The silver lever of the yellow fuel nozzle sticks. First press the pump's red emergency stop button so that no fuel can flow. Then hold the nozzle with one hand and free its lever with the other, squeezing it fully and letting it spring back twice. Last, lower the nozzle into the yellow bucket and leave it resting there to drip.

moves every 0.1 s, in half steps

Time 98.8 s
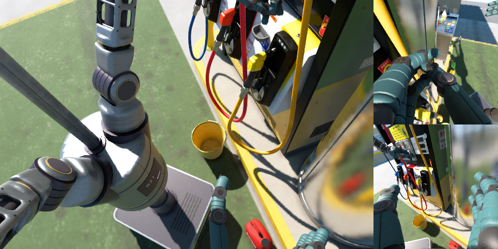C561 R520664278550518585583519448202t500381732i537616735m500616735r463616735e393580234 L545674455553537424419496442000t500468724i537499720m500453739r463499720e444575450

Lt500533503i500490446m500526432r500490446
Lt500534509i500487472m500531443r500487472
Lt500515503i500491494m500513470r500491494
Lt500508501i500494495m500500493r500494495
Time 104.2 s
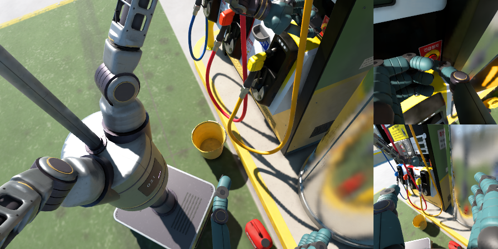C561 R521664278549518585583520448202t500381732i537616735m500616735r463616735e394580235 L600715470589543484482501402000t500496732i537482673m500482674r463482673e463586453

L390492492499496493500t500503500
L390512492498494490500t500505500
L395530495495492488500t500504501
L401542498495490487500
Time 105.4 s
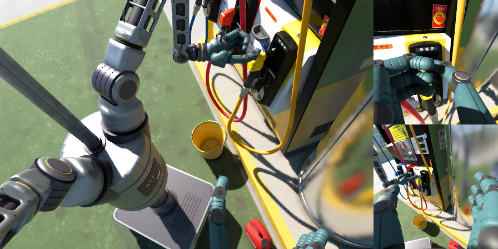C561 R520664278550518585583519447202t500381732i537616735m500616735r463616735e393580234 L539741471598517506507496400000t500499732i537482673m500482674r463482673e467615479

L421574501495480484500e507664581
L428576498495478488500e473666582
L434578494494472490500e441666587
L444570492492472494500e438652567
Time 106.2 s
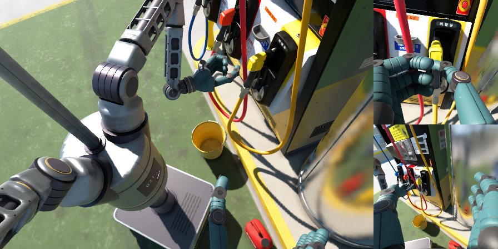C561 R519664278549518585583519448202t500381732i537616735m500616735r463616735e393580234 L519765470593509536537489408000t500499732i537482673m500482674r463482673e454667503

L496496498
hold
Lt500505502i500499505m500499505r500499505
L498496499t500528509i500487530m500488529r500487530
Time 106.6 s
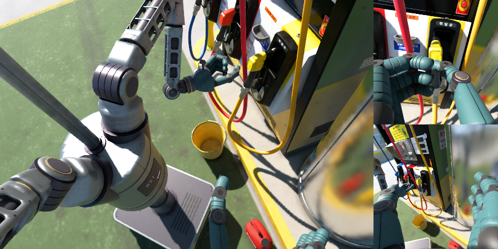C561 R520664278549518585583519448202t500381732i537616735m500616735r463616735e393580234 L518766470593510535536488408000t500500732i537482674m500482675r463482674e453667503

L498496499t500570511i500452556m500452556r500452556
Lt500594504i500416553m500416553r500416553
Lt500580496i500419528m500419528r500419528
Lt500551492
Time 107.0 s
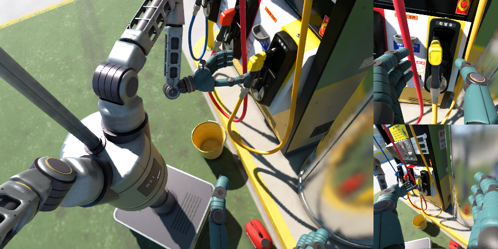C561 R520664278550518585583519448202t500381732i537616735m500616735r463616735e393580234 L519766470593510535536488407128t500573744i537417736m500417736r463417736e454666503

Lt500529492i500482498m500482498r500482498
Lt500520493i500494499m500493499r500494499
Lt500514494
Ri500503499r500503499
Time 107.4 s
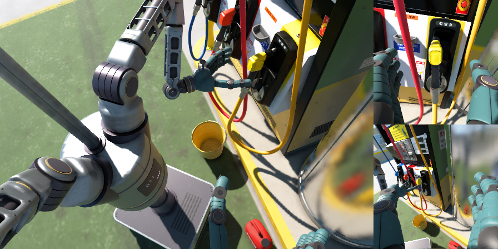C561 R519664278550518585583519448202t500381732i537616735m500616735r463616735e393580234 L519766470593510535536488407202t500616734i537384735m500383735r463384735e454666503

Ri500514494r500514494 Lt500504498
Ri500528487r500528487 Lt500501500
Ri500538478r500538478
Ri500527483r500527483
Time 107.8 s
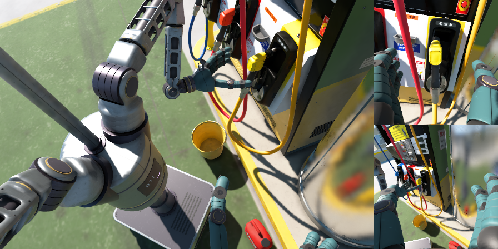C561 R519664278550518585583519447202t500381732i537644722m500616735r463644722e393580234 L519766470593510535536488407202t500620732i537383735m500383735r463383735e454666503

Ri500520485r500520485
hold
Ri500506495r500506495
Ri500502498r500502498
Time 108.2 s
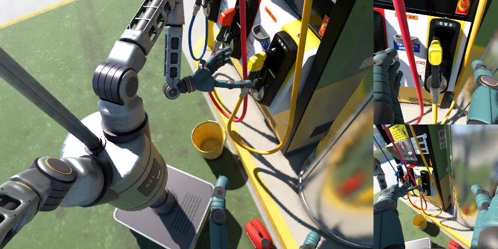C561 R519664278550518585583519447202t500380732i537663708m500616735r463663708e393580234 L519766470593510535536488407202t500620732i537383735m500383735r463383735e454666503

R496504507t500505500m500495500 Lt500495500i500505500m500506500r500505500
R496522522501496498500t500511500m500490500 L500496500t500489500i500510500m500511500r500510500e486502506
R494542544501492498500t500511500m500489500 L502498501t500489499i500511499m500511499r500511499e477502511
R494560562501490498500t500510499m500489499 L503500504t500491499i500510499m500510499r500510499e474502512
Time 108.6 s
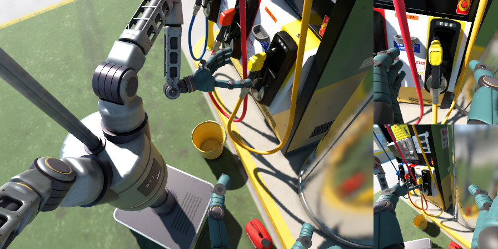C561 R519669283547517586585519450188t500390732i537664706m500607735r463664706e397582233 L519766471593510535536488408188t500610733i537394735m500394735r463394735e451667504

R496570572499490497500t500508499m500489499 L504500502t500493499i500511499m500511499r500511499e479500510
R494574575499490497500t500506500m500489500 L504498502t500494500i500512500m500512500r500512500e480502508
R492576574499490497500t500506500m500488500 L504498502t500493500i500512500m500512500r500512500e478502509
R491574576499488497500t500507500m500487500 L504500502t500492500i500513500m500513500r500513500e478504509
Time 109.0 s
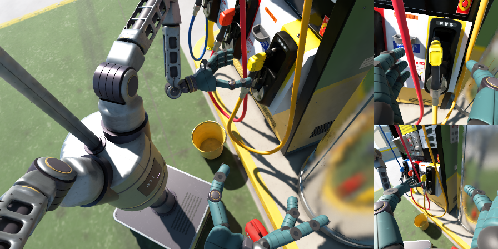C561 R519685299541516590589516457166t500399732i537664706m500592735r463664706e407589230 L521766471593510535536489408166t500602732i537408734m500408734r463408734e446667506

R491574576499488497500t500508500m500488500 L501500503t500492500i500512500m500512500r500512500e478502509
R492574574498490499500t500508500m500488500 L503498504t500491499i500513500m500513500r500513500e479504507
R492576574498490499500t500508499m500487500 L504500502t500491499i500513500m500513500r500513500e479506507
R493572577498490499500t500509499m500488500 L504498502t500490499i500513500m500513500r500513500e473506509
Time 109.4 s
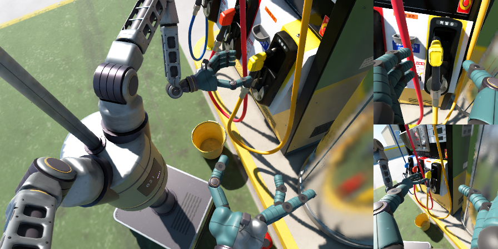C561 R518701315533514593593514465140t500408732i537664706m500577734r463664706e421600227 L522767472593510536537488408139t500591732i537424734m500424734r463424734e441669508

R494574575498490499500t500509500m500488500 L502500501t500489500i500512500m500512500r500512500e481504506
R492574574496490498500t500510500m500488500 L504498502t500489500i500512500m500512500r500512500e494498504
R493574572497490496500t500510500m500495500 L504498502t500488500i500512500m500512500r500512500e499496502
R494574575497490496500t500511500m500495500 L504498502t500488500i500512500m500512500r500512500
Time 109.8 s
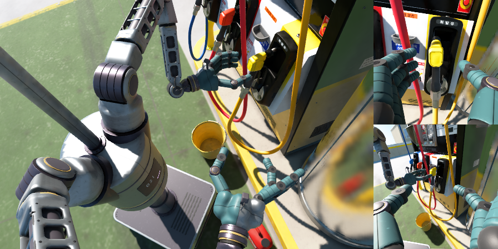C561 R517717332525513596596512474116t500419732i537664706m500563734r463664706e435614227 L524767473593510535536489407112t500579732i537439734m500439734r463439734e439669508

R494576575496490498500t500511500m500497500 L504500502t500488500i500512500m500512500r500512500
R494572575496490498500t500511500 L504498502t500488500i500505500m500505500r500505500
R492574574498490499500t500510500m500498500 L504500502t500488500i500505500m500505500r500505500
R492574574496492498500t500501500m500497500 L504500502t500488500
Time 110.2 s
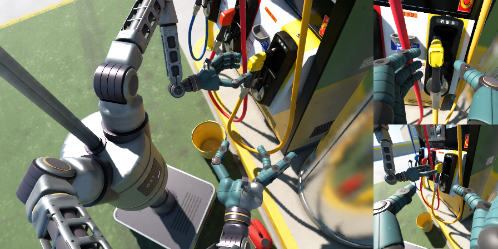C561 R516732347517513598598510481103t500429732i537664706m500561734r463664706e449630231 L525768473593510535536488407091t500567732i537448734m500448734r463448734e439669508

R494574575496492498500t500507500i500494505m500485499r500494505e560568536 L505498503t500488500
R494572575497490496500t500504500i500499500m500499500r500499500e559568543 L505498503t500499500i500501500m500501500r500501500
R494576575497490496500t500505500i500501499m500503500r500501499e557574546 L506500505t500493499i500505499m500505499r500505499
R495576573497492496500t500503500e552574548 L507500504t500496500i500501500m500501500r500501500
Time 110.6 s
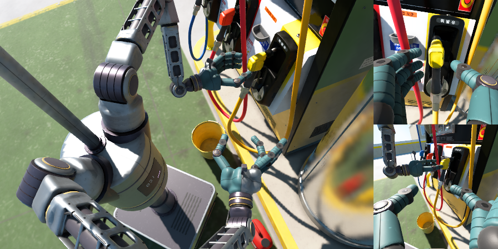C561 R515750365508512599599508491092t500435732i537662708m500556734r463662708e462646239 L527769474593510535536489407078t500557732i537451734m500451734r463451734e440669508

R494574575496492498500 L507500504
R494572575496492498500 L509500504i500500501m500500501r500500501
R496572576497492496500 L511500505t500492499i500504500m500504500r500504500
R497574574497492496500 L513500504t500499500i500499500m500499500r500499500
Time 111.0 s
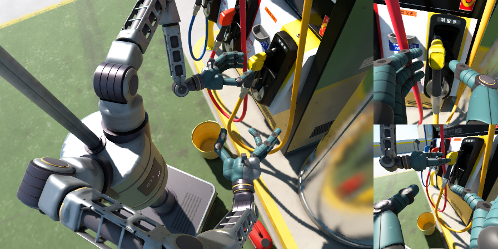C561 R514767381500512599600506499093t500437732i537664706m500559734r463664706e472663251 L530770475593510535536488407071t500552731i537453735m500453735r463453735e441669508

R494574575497492496500 L513500504
R494574575496492496500e532570576 L515498505t500502501
R496572576496492496500 L517498506
R496572576496492496500 L519498507
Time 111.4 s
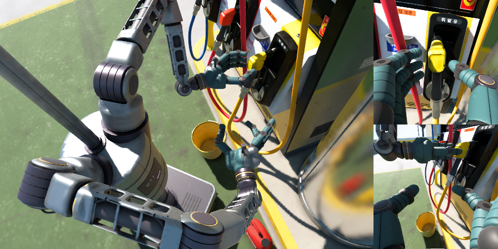C561 R513783398491512599600504509093t500437732i537664706m500559734r463664706e478679267 L534771477593510535536488407072t500552732i537451734m500451734r463451734e443669507

R496574576497494496500 L519500507
R496572576497494496500 L519498507
R496572576497494496500 L519496507
R498572577498494495500 L519498507
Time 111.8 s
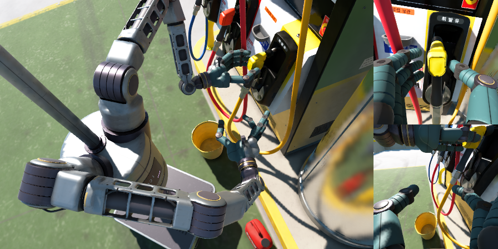C561 R512799414483512598599502517093t500437732i537664706m500559734r463664706e480697285 L538771479593509535536488407073t500552732i537451734m500451734r463451734e445668506

R497568570498494495500 L519498507
R498552557497496496500e490560573 L513498504
R499532538e494532548 L507496504
R499514515496504498500
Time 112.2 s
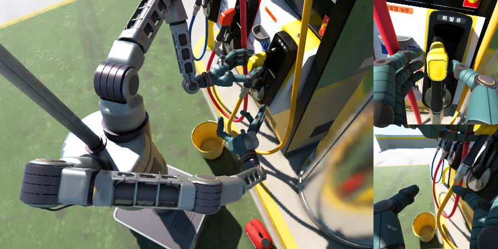C561 R511812427477512597597500523093t500437732i537664706m500559734r463664706e478711301 L542772480593510535536488407073t500552732i537451734m500451734r463451734e447668506

hold
L497496496
Lt500495500i500505500m500505500r500505500
hold
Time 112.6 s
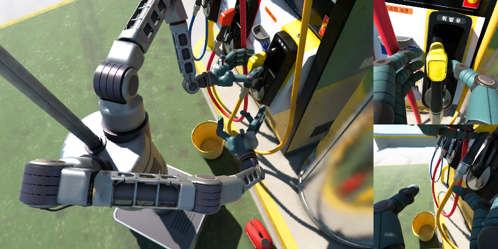C561 R511812427479513597598500521093t500437732i537664706m500559734r463664706e478710301 L542772480593510535536489407071t500551732i537452735m500452734r463452735e447667506

Lt500495500i500505500m500505500r500505500
Lt500495500i500505500m500505500r500505500
L496494498t500495500i500505500m500505500r500505500
Lt500495500i500505500m500505500r500505500
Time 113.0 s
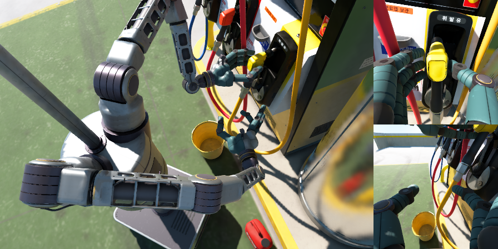C561 R511812427479514597598500521093t500437732i537664706m500559734r463664706e478710301 L542772480593510535536489407058t500545732i537459734m500459734r463459734e447667506

Lt500499500i500505500m500505500r500505500
Lt500501500i500505500m500505500r500505500
Li500505500m500505500r500505500
Li500505500m500505500r500505500
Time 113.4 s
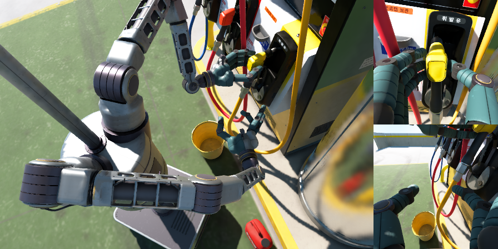C561 R511812427479514597598500521093t500437732i537664706m500559734r463664706e478710300 L542772480593510535536489407053t500545732i537465734m500464735r463465734e447667506

Li500505500m500499500r500505500
Li500505500r500505500
Li500499500r500505500
Li500499500r500505500
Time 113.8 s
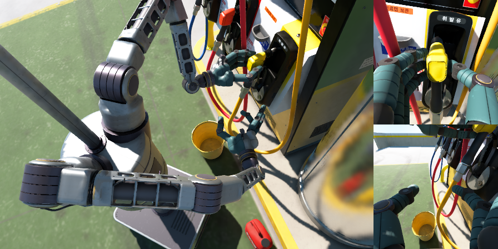C561 R511812427479514597598500521093t500437732i537664706m500559734r463664706e478710301 L542772480593510535536489407054t500545732i537468735m500463735r463471734e447667506

Lr500505500
Lt500496499i500503499m500502499r500501499
Lt500487496i500507498m500507498r500505498
Lt500478494i500512497m500511498r500509497
Lt500476493i500513496m500511497r500512496
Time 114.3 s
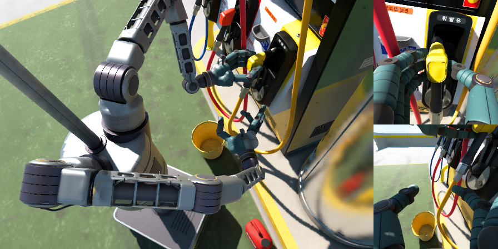C561 R511812427479514597598500521093t500437732i537664706m500559734r463664706e478710301 L542772480593510535536489407049t500542731i537469734m500465734r463473734e447667506

Lm500511497
Lm500512497r500512496
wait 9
R496494500 L494494499
R494492499 L494492499
